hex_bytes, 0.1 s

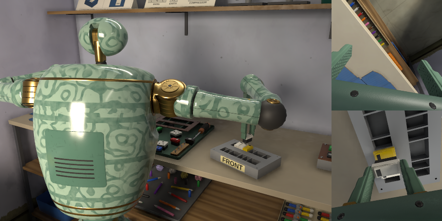R 334 485 1135, -1 100 1, -78 0 -62, 43. L -510 470 1366, 0 100 -1, -98 0 -20, 110. Base. Camera 595, -1 31 95, 100 2 0

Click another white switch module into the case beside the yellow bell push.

84B7FF84480A8027F2B03800800800800800800000800800800
